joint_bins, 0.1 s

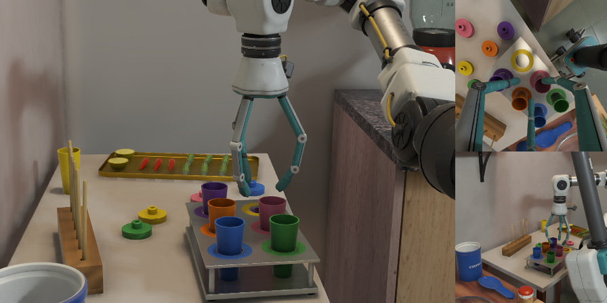R joints 28 120 11 128 -54 87 113, 371 -285 922, 0 0 -100, -26 97 0, 55, tips 0 -34 199, 29 17 199, -30 17 200. Torso joints 131. Camera 657 807 1301, -20 -94 -28, -98 21 1

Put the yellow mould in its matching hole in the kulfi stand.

125 126 125 116 123 131 117 81 128 128 128 128 128 128 128 128 128 128
